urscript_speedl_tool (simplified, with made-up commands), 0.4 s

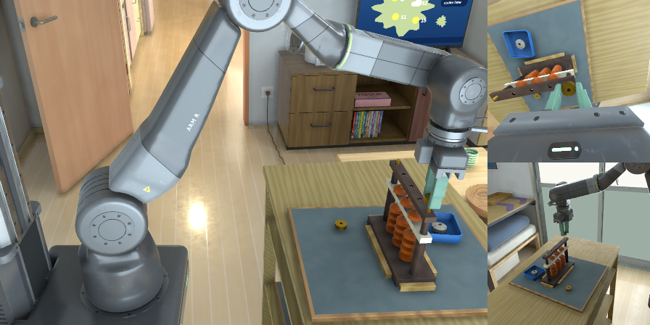R 353 510 744, 0 100 0, -8 0 -100, 27. Base. Camera 1534, 0 51 86, 100 0 0

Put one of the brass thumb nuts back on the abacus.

speedl(in_tool([0.001, -0.001, 0.005, 0.00, 0.00, -0.14]), a=5)
rq_move(206)
set_base([0.000, 0.000, 0.000])
